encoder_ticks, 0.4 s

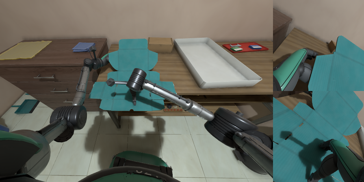R joints 59 11 -69 104 23 -96 65, 449 82 842, -9 -1 -100, 99 14 -9, 96, tips 15 -12 123, 21 106 124, 3 105 125, -13 107 122, -28 104 102. L joints 44 15 9 59 69 -52 11, 717 244 887, 31 -89 -35, -95 -33 0, 96, tips 15 10 124, 21 -106 124, 4 -106 125, -13 -107 122, -28 -104 102. Torso joints 223. Base. Head 9 43. Camera 143 13 1267, 62 12 -78, 16 -99 -3
2720,2177,1264,3231,2315,957,2788,96,15,-12,123,21,106,124,3,105,125,-13,107,122,-28,104,102,2554,2215,2149,2724,2837,1453,2169,96,15,10,124,21,-106,124,4,-106,125,-13,-107,122,-28,-104,102,223,0,0,2048,2156,2535

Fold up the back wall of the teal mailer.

2713,2173,1266,3203,2341,968,2772,96,15,-13,123,21,106,124,9,107,127,-13,107,122,-28,104,102,2444,2232,2155,2931,2818,1398,2281,96,16,14,122,21,-106,124,4,-105,125,-13,-107,122,-28,-104,102,222,0,0,2048,2156,2535
